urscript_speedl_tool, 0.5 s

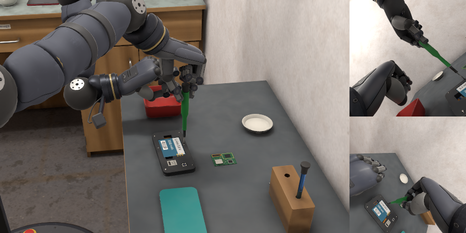R 18 471 787, 11 99 -11, 86 -4 51, 2, tips 17 35 124, 16 59 125, 6 45 63, -10 43 56, -22 42 50. L 7 526 901, 83 49 25, -51 86 2, 0, tips 21 -44 80, 18 -48 125, 6 -43 74, -10 -40 67, -22 -39 60. Base. Camera 1489, 0 56 83, 100 1 0

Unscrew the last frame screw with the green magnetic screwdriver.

speedl(in_tool([0.001, 0.001, 0.000, -0.13, 0.03, -0.95]), a=5) # right
rq_move(255) # right
set_thumb([0.000, 0.000, 0.000]) # right
set_index([0.001, -0.002, -0.001]) # right
set_middle([0.000, 0.000, 0.000]) # right
set_ring([0.000, 0.000, 0.000]) # right
set_little([0.000, 0.000, 0.000]) # right
speedl(in_tool([0.000, 0.000, 0.000, 0.00, 0.00, 0.00]), a=5) # left
rq_move(255) # left
set_thumb([0.000, 0.000, 0.000]) # left
set_index([0.000, 0.000, 0.000]) # left
set_middle([0.000, 0.000, 0.000]) # left
set_ring([0.000, 0.000, 0.000]) # left
set_little([0.000, 0.000, 0.000]) # left
set_base([0.000, 0.000, 0.000])
